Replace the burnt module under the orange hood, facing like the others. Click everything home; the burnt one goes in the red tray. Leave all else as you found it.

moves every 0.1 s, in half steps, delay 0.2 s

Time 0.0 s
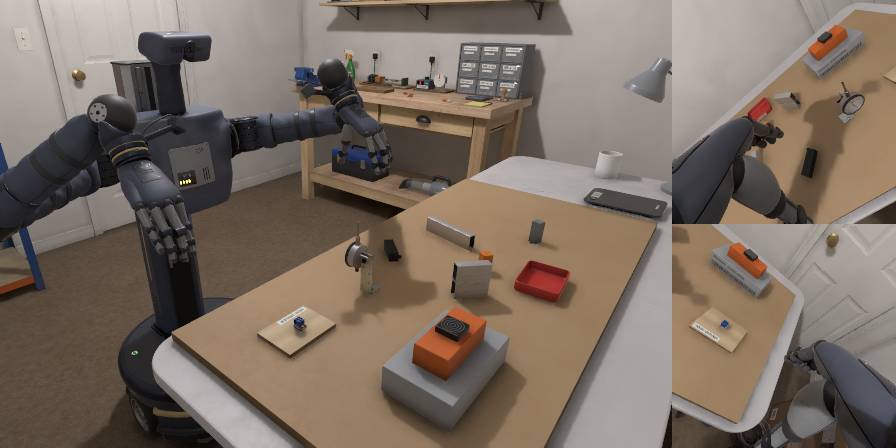C524 R430580416500600500572500431096t515488623i521606624m504606625r487607622l472604602e345577431 L515572501500600500428500569096t515512623i521394624m504394625r487393622l472396602e513561589

hold
R500496500 L500496500
R500486500e500486500 L500486500e500486500
R500472500e500472500 L500472500e500472500
R500458502e500460500 L500458502e500460500
R500450502e502454500 L500450502e498454498
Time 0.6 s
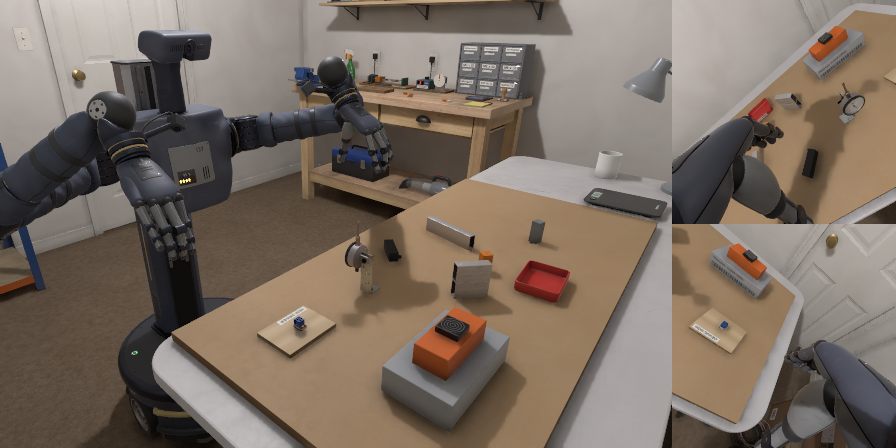C524 R430577416500600500572500431096t515488623i521606624m504606625r487607622l472604602e345574431 L515569501500600500428500569096t515512623i521394624m504394625r487393622l472396602e513558589

R500452500e504458501 L500452500e498456498
R500462500e502464500 L500462500e500464498
R500460500e500462500 L498460500e500462498
R500462500e498460500 L498460500e500460500
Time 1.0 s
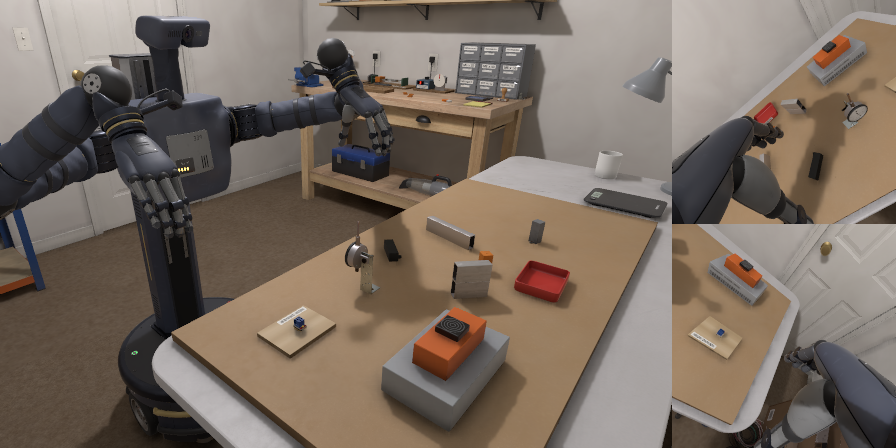C524 R430568416500600500573500431096t515488623i521606624m504606625r487607622l472604602e346565431 L515560502500600500428500569096t515512623i521394624m504394625r487393622l472396602e512549588

R498460500e500460500 L500460500e500460500
R498460500e500460500 L500460500e500460500
R500460500e500460500 L500460500e500460500
R500462500e500462500 L500462500e500460500
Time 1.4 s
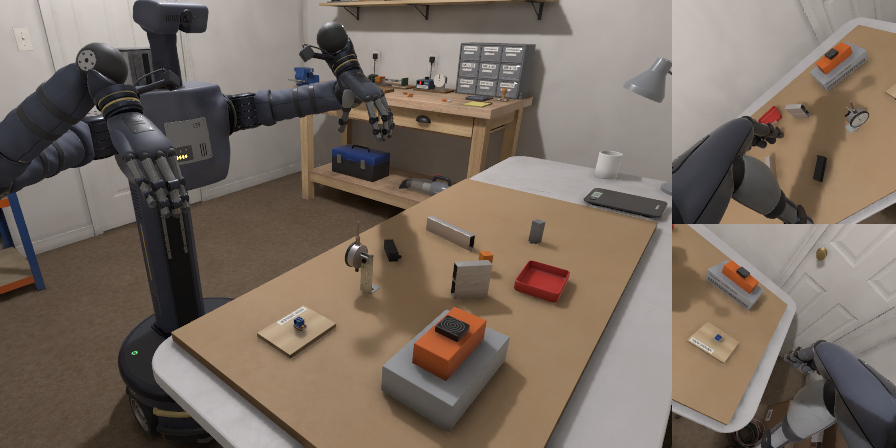C524 R430559416500600500572500431096t515488623i521606624m504606625r487607622l472604602e346556431 L515551501500600500428500569096t515512623i521394624m504394625r487393622l472396602e512540588

R500458500e500460500 L500460500e500460500
R500460500e500460500 L500460500e500460500
R500462500e500460500 L500460500e500460500
R500468500e496464499 L500466500e502462502
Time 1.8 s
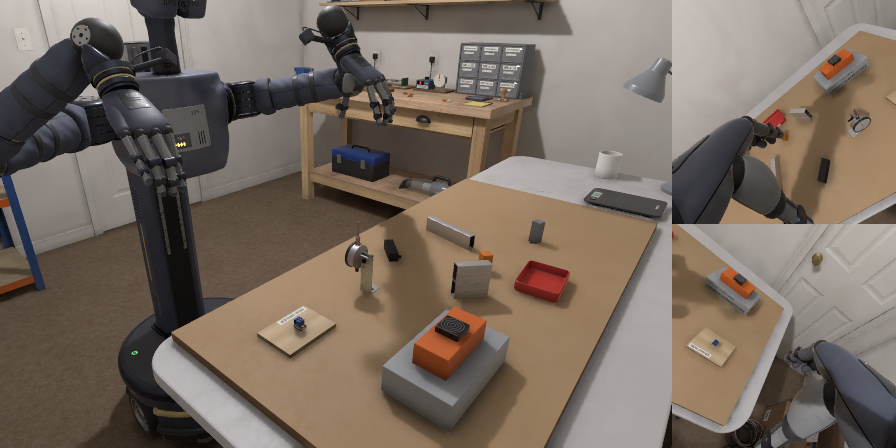C524 R430550416500600500572500431096t515488623i521606624m504606625r487607622l472604602e346547431 L515542501500600500428500569096t515512623i521394624m504394625r487393622l472396602e512532588

R500476500e494470501 L500478502e501470504
hold
L500498500
hold
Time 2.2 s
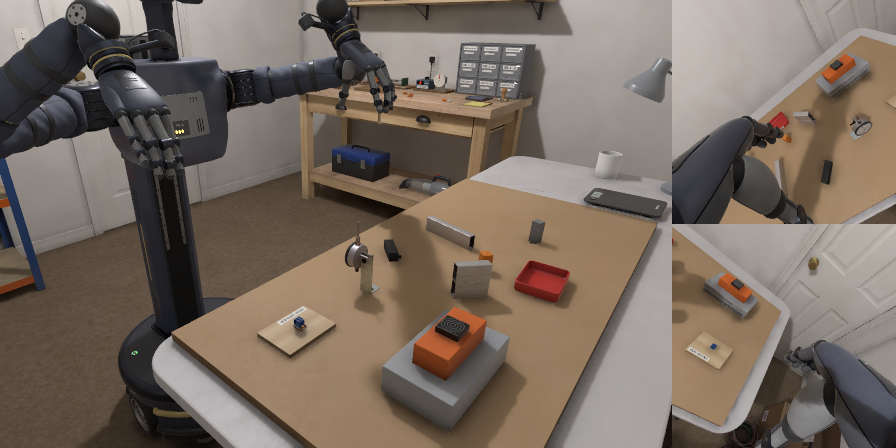C524 R430545416500600500572500431096t515488623i521606624m504606625r487607622l472604602e345541431 L515537502500600500428500569096t515512623i521394624m504394625r487393622l472396602e513526589

hold
hold
B501500500
B508500498
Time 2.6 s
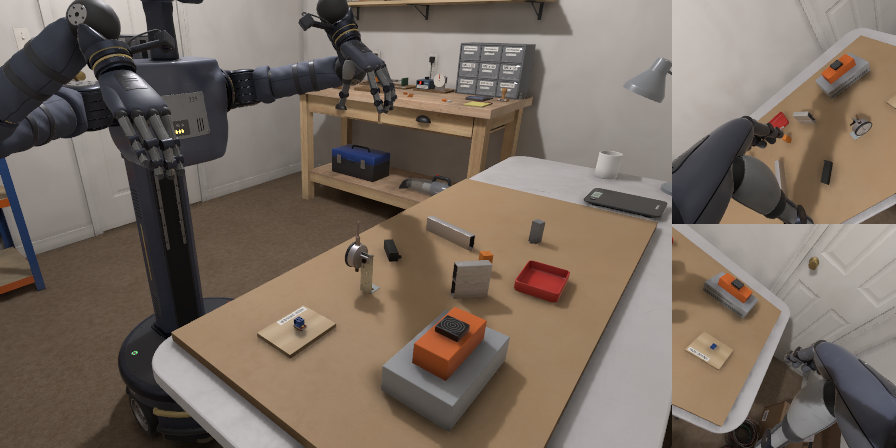C524 R430545416500600500572500431096t515488623i521606624m504606625r487607622l472604602e345542431 L515537501500600500428500569096t515512623i521394624m504394625r487393622l472396602e513526589

R500500500 B519500495
B532500492
B543500490
B553499488
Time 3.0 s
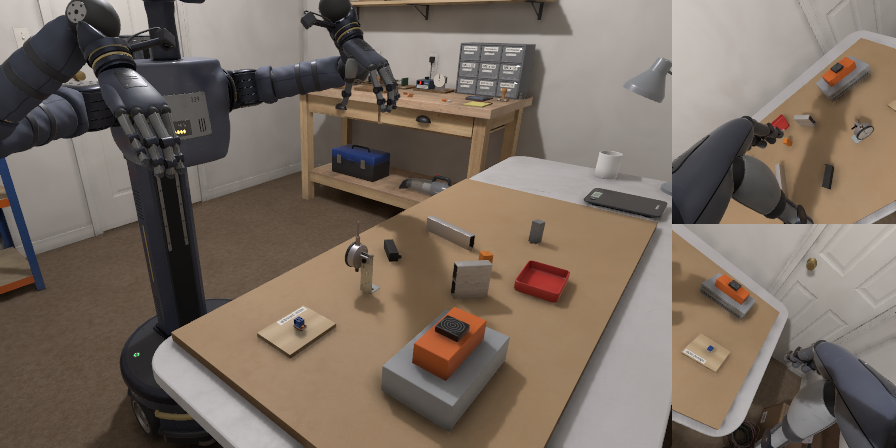C524 R433545411500600500572500430096t515488623i521606624m504606625r487607622l472604602e349542426 L519537495500600500428501570096t515512623i521394624m504394625r487393622l472396602e518526582

B560499485
B564499485
B565499486
B563499486
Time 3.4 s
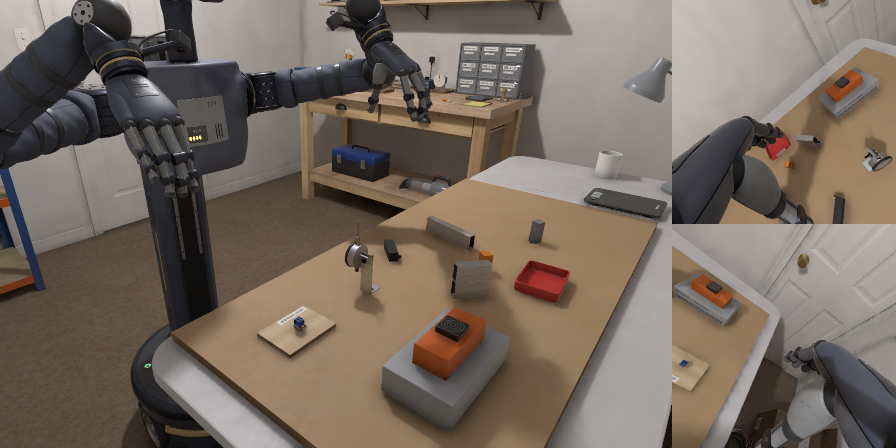C524 R444545391500600500569500427096t515488623i521606624m504606625r487607622l472604602e361542410 L534537472500600500431500573096t515512623i521394624m504394625r487393622l472396602e536526559

B558499487
B551499488
B541500491
B530500494
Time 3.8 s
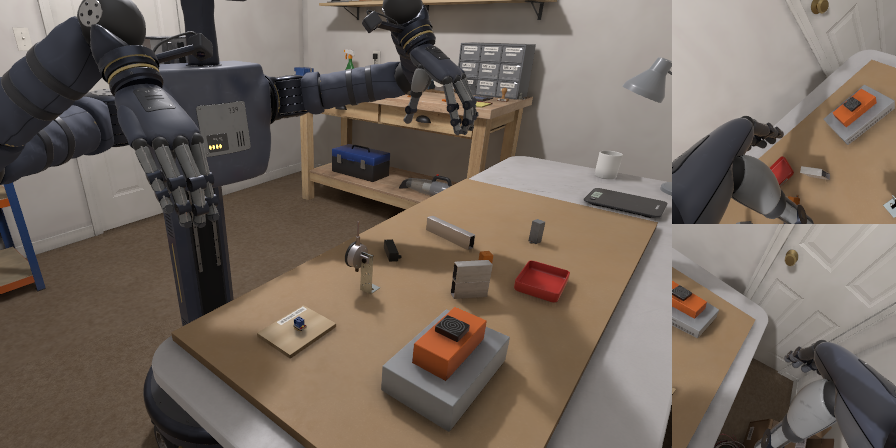C524 R455546371500600500566500425096t515488623i521606624m504606625r487607622l472604602e372542394 L548538448500600500434500575096t515512623i521394624m504394625r487393622l472396602e553526535

B517500496
hold
hold
hold
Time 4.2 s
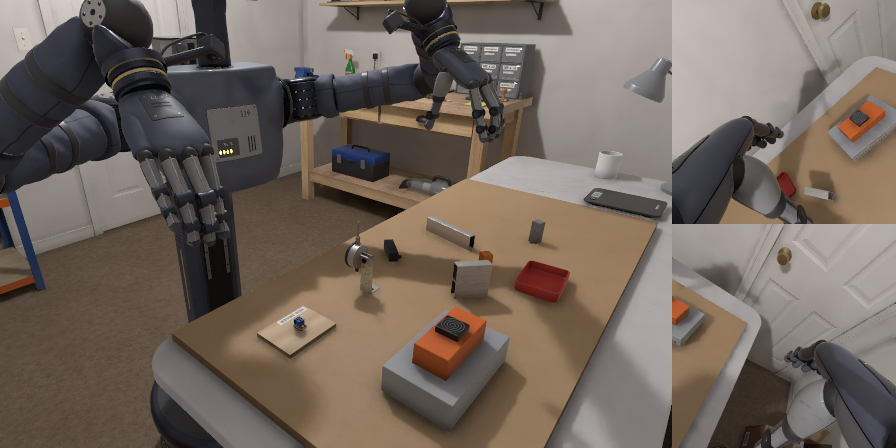C524 R459546364500600500565500424096t515488623i521606624m504606625r487607622l472604602e376542388 L553538439500600500435500576096t515512623i521394624m504394625r487393622l472396602e559526527

hold
hold
hold
hold
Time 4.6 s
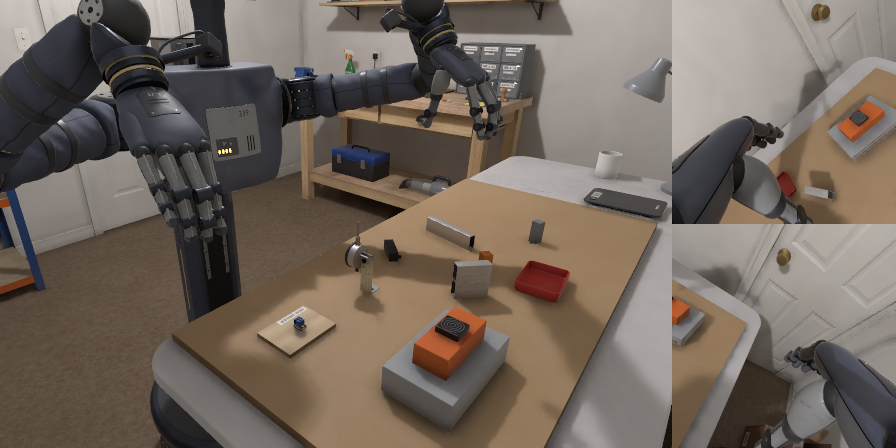C524 R459545364500600500565500424096t515488623i521606624m504606625r487607622l472604602e376542388 L553537440500600500435500576096t515512623i521394624m504394625r487393622l472396602e559526527

hold
hold
hold
hold
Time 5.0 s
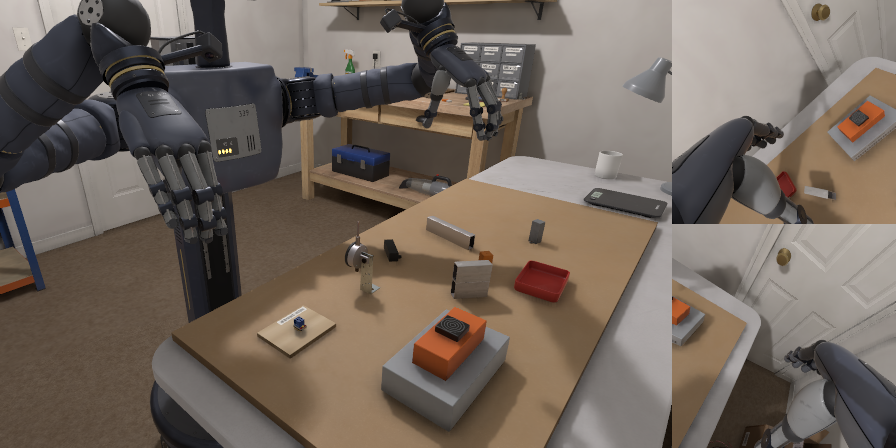C524 R459545364500600500565500424096t515488623i521606624m504606625r487607622l472604602e376542388 L552537440500600500435500576096t515512623i521394624m504394625r487393622l472396602e559526527

Ri499500500m500495500r500499500
Ri497500500m500471496r500482501l500495503
Ri495500500m501446477r501452490l503467506
Ri495500500m502446460r502437461l507440489
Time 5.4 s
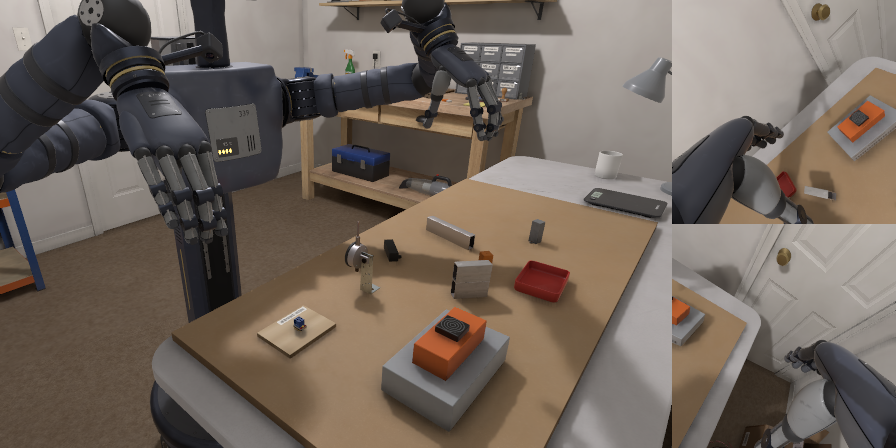C524 R459545364500600500565500424096t515488623i520606624m504598625r487603622l472604603e376542388 L552537440500600500435500576096t515512623i521394624m504394625r487393622l472396602e559526527

Rm502467455r502454449l507441460
Rm501489470r502480458l502468454
Rr501497482l501494468
Rm500499496l501501491
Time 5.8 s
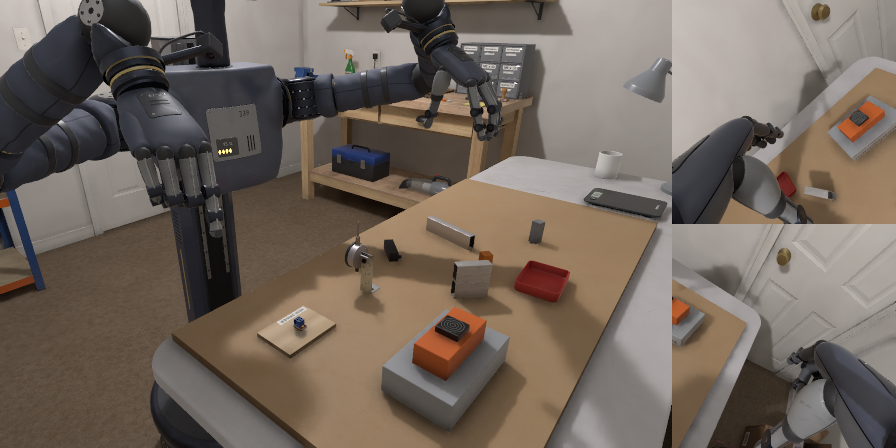C524 R459545364500600500565500424072t515488623i515605624m506545582r489540580l478539581e376542388 L553537440500600500435500576096t515512623i521394624m504394625r487393622l472396602e559526527

Rr500501496l501501496
Rr500501496
R508504503t500508502i500490502
R521510506t500512502l500500499
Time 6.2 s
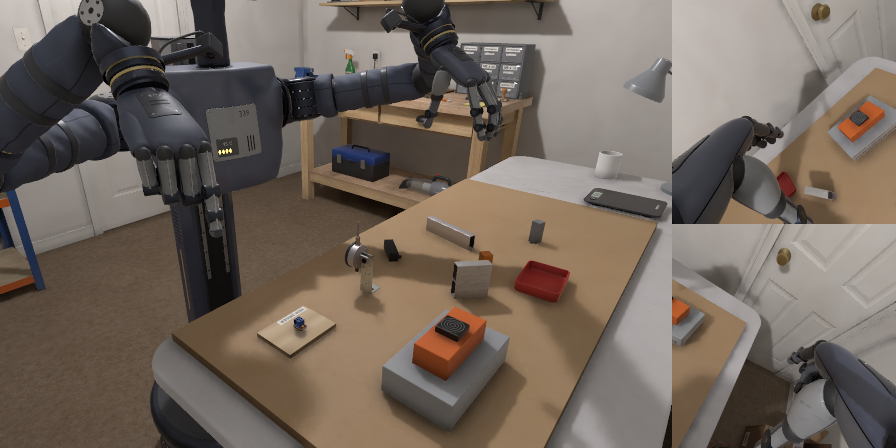C524 R459545364500600500565500424072t515488623i515605624m506543574r490540567l479539561e376542388 L553537440500600500435500576096t515512623i521394624m504394625r487393622l472396602e559526527

R543520512500498500500t500511501i500491501
R564532518500496500500t500504500i500495500
R580540521500496500500t500502500i500496500
R587544522500496500500t500503500i500496500
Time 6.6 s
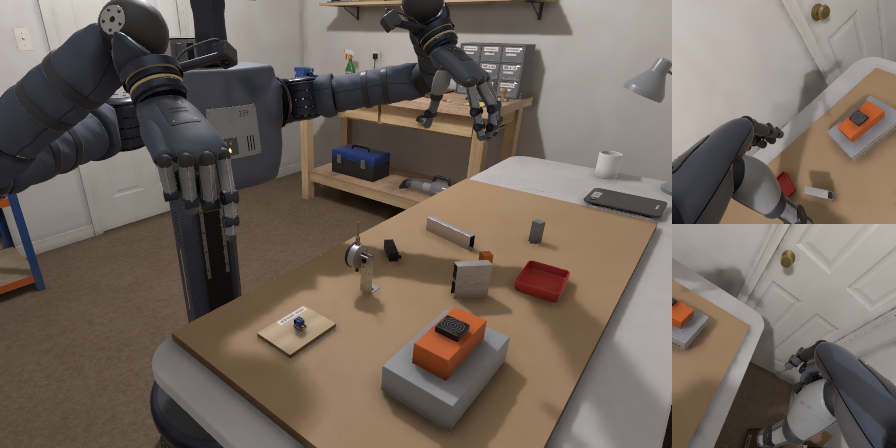C524 R467549367500600500566500425055t515499625i515594625m506543574r490540566l479539560e382543387 L552537440500600500435500576096t515512623i521394624m504394625r487393622l472396602e559526527

R591544525t500517501i500483501m500500498r500500498l500500498
R591546527500496500500t500502500i500496500m500501500r500500499l501500500
R591546527500496500500i500503499
R591544525500496498500i500510499m500500501r500500501l500500501e570510509
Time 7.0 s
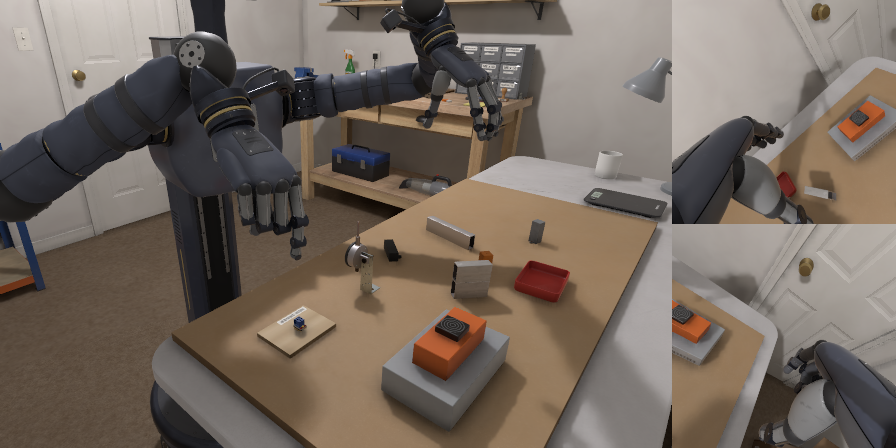C524 R486559372499600500568501427039t515509625i515582626m506543573r490540565l479539559e397547386 L553537440500600500435500576096t515512623i521394624m504394625r487393622l472396602e559526527

R591544525498496498500
R591544525498496500500i500502500
R591546525500496500500
R591544525
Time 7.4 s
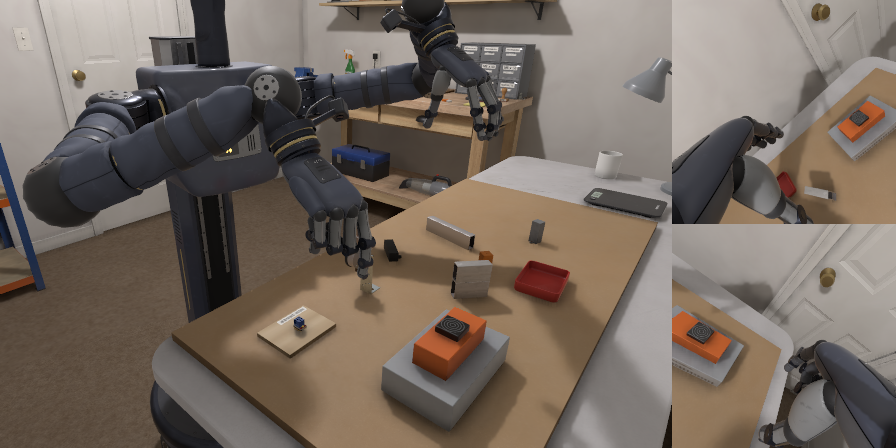C524 R506569377499600500570501429051t515502625i515592625m506544574r490540566l479539559e413549389 L552537440500600500435500576096t515512623i521394624m504394625r487393622l472396602e559526527

R589544524498496498500
R591544525498496498500
R591544525498496498500
R591544525498496498500
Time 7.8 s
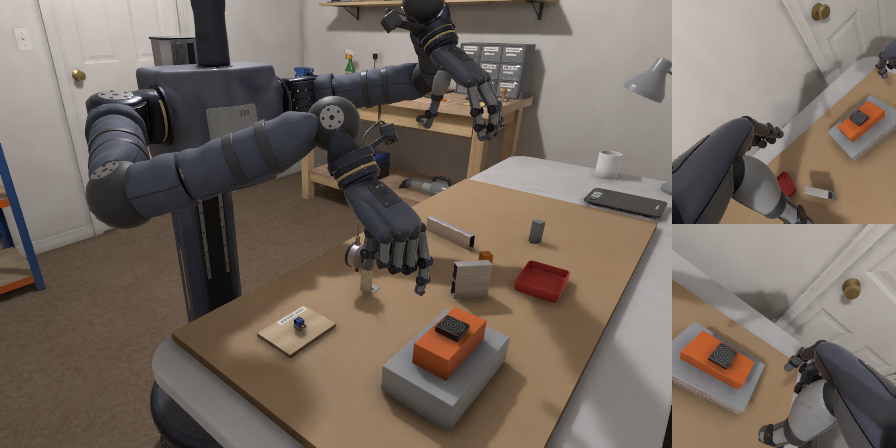C524 R525578382499600500572501431051t515502625i515592625m506544574r490540566l479539560e430552395 L553537440500600500435500576096t515512623i521394624m504394625r487393622l472396602e559526527

R584548521498496500500
R572556519e560508548
R550556513500498498500e541508534
R524548504e517516517
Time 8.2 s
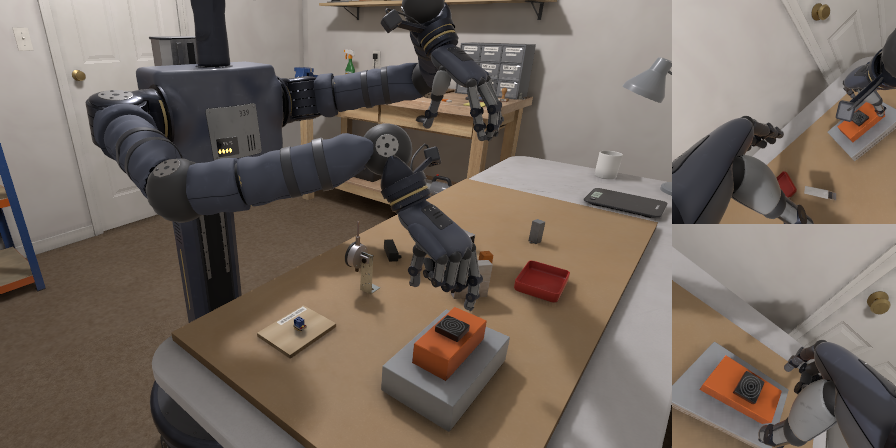C524 R543589386499600500574501433051t515502625i515592625m506544574r490540566l479539560e445554406 L553537440500600500435500576096t515512623i521394624m504394625r487393622l472396602e559526527

R506532499
hold
hold
hold
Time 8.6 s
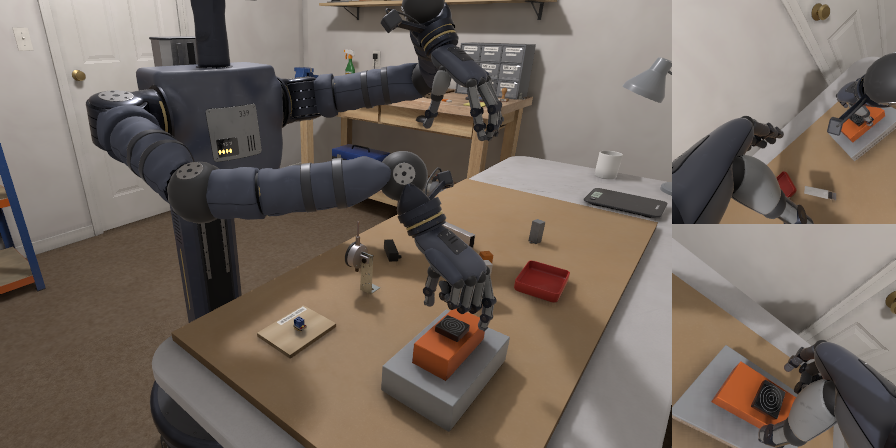C524 R546596387500600500574500433051t515502625i515592625m506544574r490540566l479539560e448556408 L552537440500600500435500576096t515512623i521394624m504394625r487393622l472396602e559526527

hold
R498512500
R498526500
R498538502
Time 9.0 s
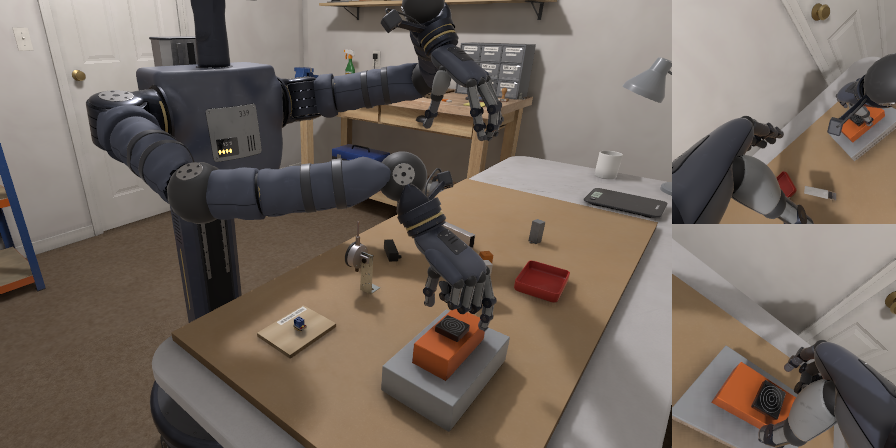C524 R546597387500600500574500433051t515502625i515592625m506544574r490540566l479539560e447557408 L553537440500600500435500576096t515512623i521394624m504394625r487393622l472396602e559526527

R498542502
R500538502
R500532500
R500516500
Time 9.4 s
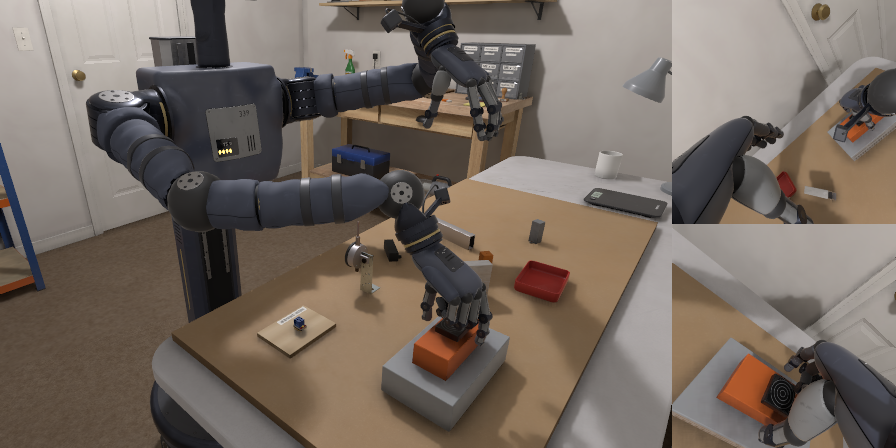C524 R546605387500600500574500433051t515502625i515592625m506544574r490540566l479539560e447561409 L553537440500600500435500576096t515512623i521394624m504394625r487393622l472396602e559526527

hold
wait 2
Rt500503499i500494500
R500500500
Rt500503500i500494500
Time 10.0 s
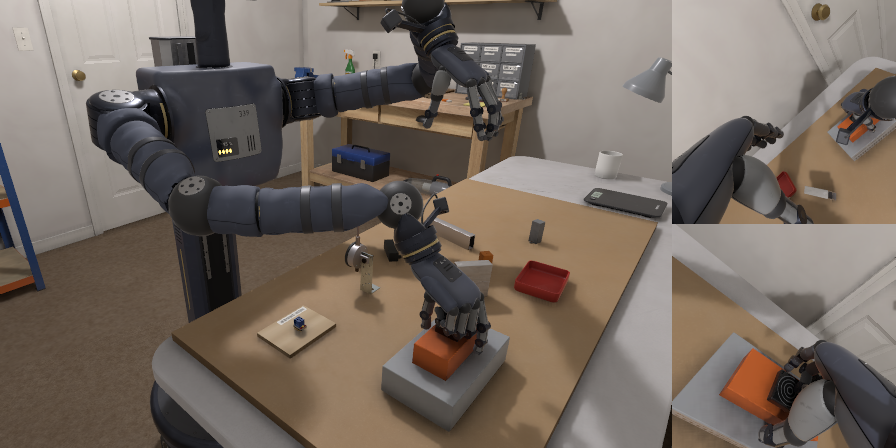C524 R546607387500600500574500433051t515502625i515592625m506544574r490540566l479539560e447562409 L553537440500600500435500576096t515512623i521394624m504394625r487393622l472396602e559526527

Rt500506500i500494500
Ri500494500
Ri500495500
Rt500504500i500499500
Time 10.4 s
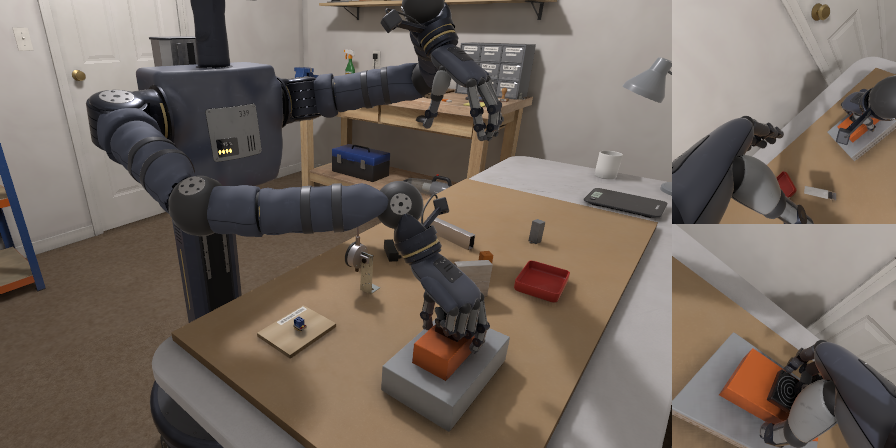C524 R546607387500600500574500433041t515507624i515583625m506544574r490540566l479539560e447562409 L553537440500600500435500576096t515512623i521394624m504394625r487393622l472396602e559526527

Rt500504500
hold
Rt500505500i500493500
Rt501518498i502480497m500500497r500500497l500500498
Rt502530494i503468493l501500497
R500496500t503534492i504466491m500500497r500500497
R500490500t503535491i504465490m500500497r500500497l501501497
